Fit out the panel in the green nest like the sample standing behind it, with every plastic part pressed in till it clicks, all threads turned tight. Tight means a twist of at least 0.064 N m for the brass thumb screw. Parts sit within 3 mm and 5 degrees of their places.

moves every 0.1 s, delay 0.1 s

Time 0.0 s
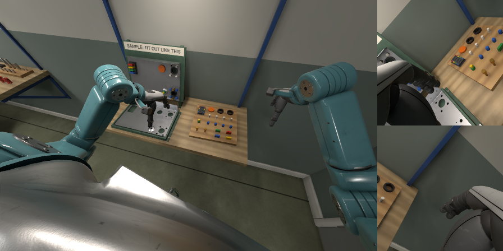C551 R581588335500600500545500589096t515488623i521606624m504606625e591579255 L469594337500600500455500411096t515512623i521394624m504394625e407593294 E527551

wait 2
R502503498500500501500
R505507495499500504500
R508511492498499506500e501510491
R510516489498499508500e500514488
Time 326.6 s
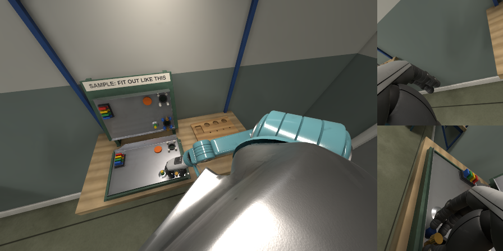C546 R484646309497600500400497504023t514527624i524565625m506566625e580583320 L387596224500600500576499435096t515512623i521394624m504394625e406571139 E450546

R501499503501458500500
R500499503502460500500
R499500502501459501500
R499500502501454500500
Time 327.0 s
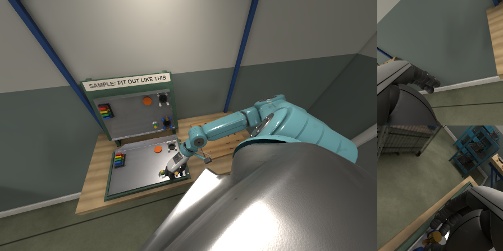C546 R485646310497600500416498446023t514527624i524565625m506566625e572571335 L387596224500600500576500435096t515512623i521394624m504394625e406571139 E450546

R499499500501449500500
R499499499501445501500
R499499500501444501500
R499500500502443500500
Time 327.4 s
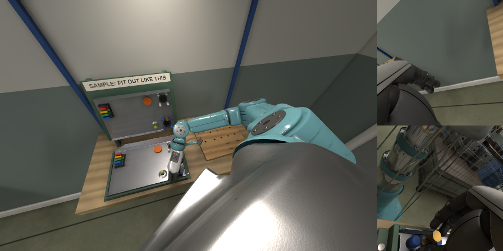C546 R485645311496600499477498403023t514527624i524565625m506566625e559576338 L387596224500600500576499435096t515512623i521394624m504394625e406571139 E450546

R499500500502443500500e449509503
R498500500502444500500e450502503
R499500501503446500500
R499500501503464499500
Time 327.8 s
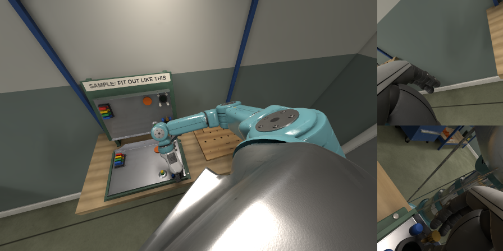C546 R484645311496600498564501423023t514527624i524565625m506566625e534580339 L387596224500600500576499435096t515512623i521394624m504394625e406571139 E450546

hold
R501500500500498500500
R501500500
hold
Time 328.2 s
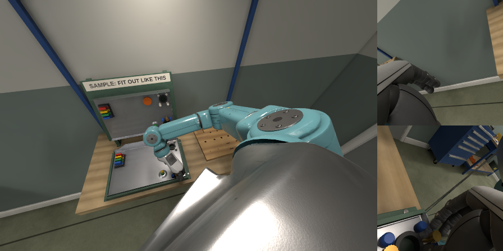C546 R484645311496600499573502432023t514527624i524565625m506566625e531581339 L387596224500600500576499435096t515512623i521394624m504394625e406571139 E450546

Rt501501500i500498500m500499500
Rt501504500i500495500m500496500
Ri500495500
Rt500504501i500495500m500496501
Rt500503501i500495500m500496501
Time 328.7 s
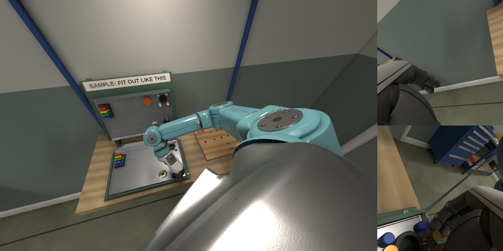C546 R484645311496600499573502432017t515530624i524561626m506563625e531581339 L387596224500600500576499435096t515512623i521394624m504394625e406571139 E450546

Rt500504500m500495500
Rt500506500i500500499m500494500
Rt500506499m500499499
Rt500503499i499496499m500498499
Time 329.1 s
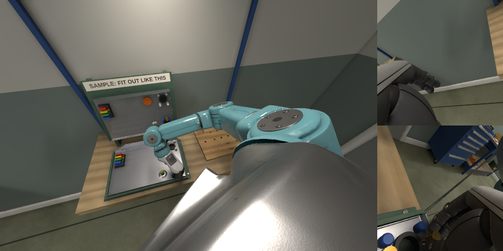C546 R484645311496600499573502432010t515534625i524559625m506559626e531581339 L387596224500600500576500435096t515512623i521394624m504394625e406571139 E450546

Rt501509497i498492499m500494497
R500500500500502500500t501512495i498490497m500492496
R500501500500521500500t501513495m500492496
R500501500499543500500t501512496i499492497m500493497
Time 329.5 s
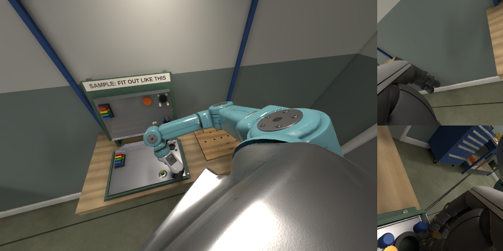C546 R484645311497600499572502431008t515536624i524558626m506558626e531581339 L387596224500600500576500435096t515512623i521394624m504394625e406571139 E450546

R500500500498554500500t502514495i498492497
R501500500498556500500t502515495i498491497m499492497e545490501
R501500500498556500500t502517494i498490497m499491496
R500500500498556500500
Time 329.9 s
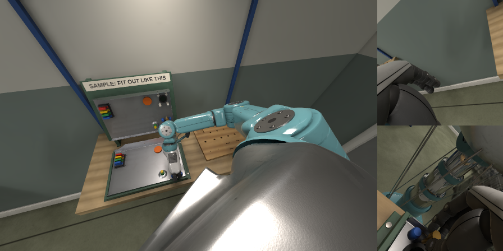C546 R484645311497600500508500400007t515536624i524557625m506558625e548579339 L387596224500600500576499435096t515512623i521394624m504394625e406571139 E450546

R500500500498555500500m500492496
R501501500498554500500
R500501500498549500500
R500501499498544500500e526499487
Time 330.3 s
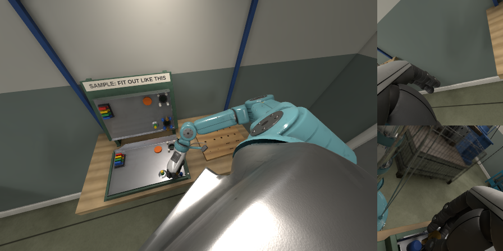C546 R485646311497600500433498426006t515536624i525557626m506557625e566572338 L387596224500600500576499435096t515512623i521394624m504394625e406571139 E450546

R500500498498542500500e526513478
R500500498498542500500
R499501498499543500500
R498501498499546500500e516542451
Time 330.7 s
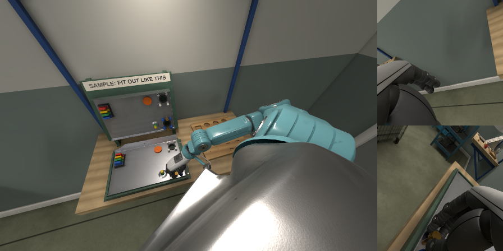C546 R485645310497600499402497481006t514536624i525556626m506557625e576575330 L387595224500600500576499435096t515512623i521394624m504394625e406571139 E450546

R498500498499552500500
R499500499498557500500t505518494i498493497
R499500500498558500500
R498500500498557499500e464549421
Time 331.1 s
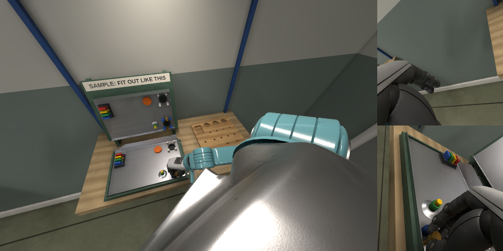C546 R484645310496600499415497552006t514535624i525556625m506557625e580595304 L387596224500600500576500435096t515512623i521394624m504394625e406571139 E450546

R498500499498557499500
R498500499498557499500e442529443
R498500499498557498500e438520463
R498500499499545498500
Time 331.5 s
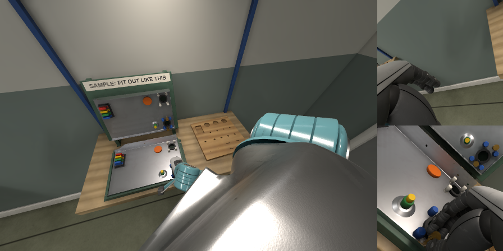C546 R484645310496600499482500598006t513535624i525555625m506558625e562611275 L387596224500600500576500435096t515512623i521394624m504394625e406571139 E450546

R499500499499522499500t508518494
Rt510516495i498495498
R499500499500501500500t511517494i497494498m499489496
Ri497493497m499490495
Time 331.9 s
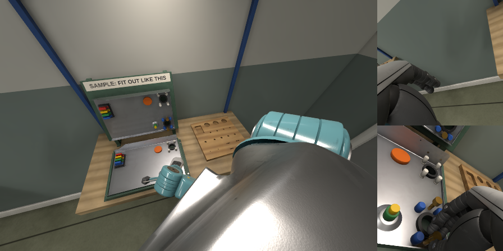C546 R484646310496600499522502597005t511536624i525555625m506559625e549615268 L387596224500600500576499435096t515512623i521394624m504394625e406571139 E450546

Rt512517494
Rt506509498i499496499m500495498
Rt499500500i501500500m501500500
Rt500499500i500501500m500501500
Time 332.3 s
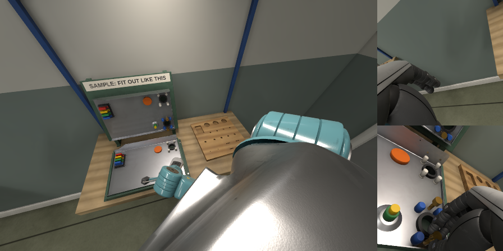C546 R484646310497600500523501597007t511536624i524556625m506559626e549615268 L387596224500600500576499435096t515512623i521394624m504394625e406571139 E450546

Rt500498500i500501500m500501500
Rt501498500i500502500m500502500
R500500500t501497500i500502500m500502500
Rt502494500i500509499m500507499
Rt503494500m500507499
Rt503496501i499506500m500503500
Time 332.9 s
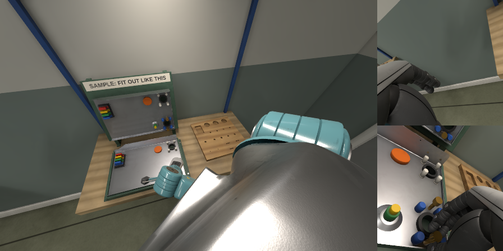C546 R484645310497600499523501597016t511532624i524561625m506564626e549615268 L387596224500600500576499435096t515512623i521394624m504394625e406571139 E450546

Rt503498500
R500494500t502499500
R500482500m500499500
R499471503e489503508
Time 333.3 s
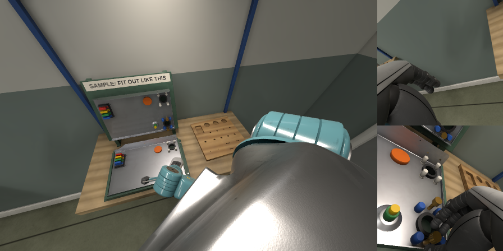C546 R484645310497600499523501597025t515527624i524567625m506567625e549615268 L387596224500600500576499435096t515512623i521394624m504394625e406571139 E450546

R498464507e482504511
R497465510e476503504
R497471511e474501493
R498481509e480500491
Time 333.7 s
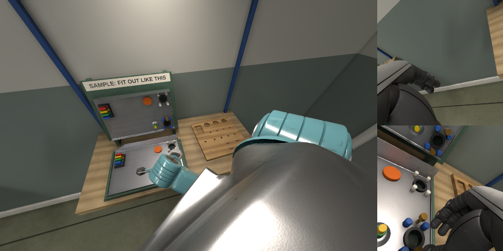C546 R483629313496600499523502597024t515527624i524567625m506567625e539616269 L387596224500600500576499435096t515512623i521394624m504394625e406571139 E450546

Re490499495
hold
hold
hold
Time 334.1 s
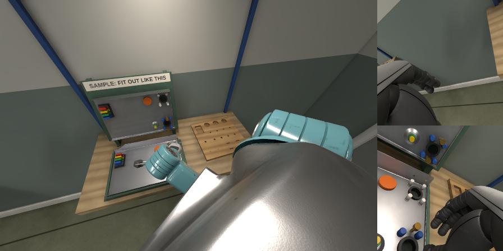C546 R483626315497600499523502597024t515527624i524567625m506567625e536616268 L387596224500600500576500435096t515512623i521394624m504394625e406571139 E450546

hold
R500500500
hold
hold
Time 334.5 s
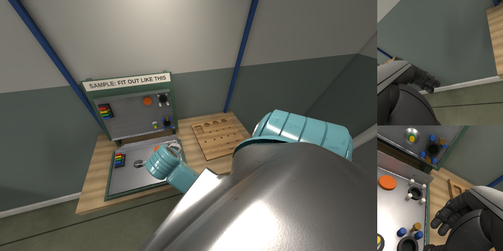C546 R483626315497600499523501597024t515527624i524567625m506567625e536616268 L387596224500600500576499435096t515512623i521394624m504394625e406571139 E450546

hold
hold
hold
hold
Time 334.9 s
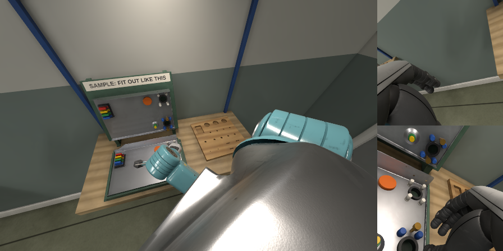C546 R483626315497600499523501597024t515527624i524567625m506567625e536616268 L387596224500600500576499435096t515512623i521394624m504394625e406571139 E450546

done
